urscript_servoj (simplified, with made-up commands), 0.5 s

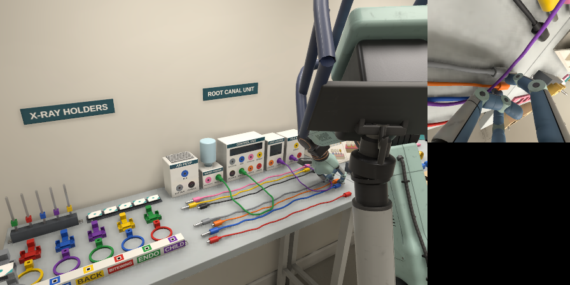R joints 19 6 98 -34 56 91, 448 -281 13, -1 -56 -83, -2 -83 56, 31, tips 0 28 103, 19 11 147, -19 10 147. Torso joints 20. Base. Camera -197 583 553, 83 -44 -36, -47 -88 -2
servoj([0.3372, 0.1134, 1.7161, -0.5955, 0.9797, 1.5898])
rq_move(199)
set_thumb([0.000, 0.028, 0.103])
set_index([0.019, 0.011, 0.147])
set_middle([-0.019, 0.010, 0.147])
set_torso([0.020])
set_base([0.000, 0.000, 0.0000])

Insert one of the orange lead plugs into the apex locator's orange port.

rq_move(247)
set_thumb([0.000, 0.029, 0.102])
set_index([-0.005, -0.003, 0.135])
set_middle([0.005, -0.003, 0.135])
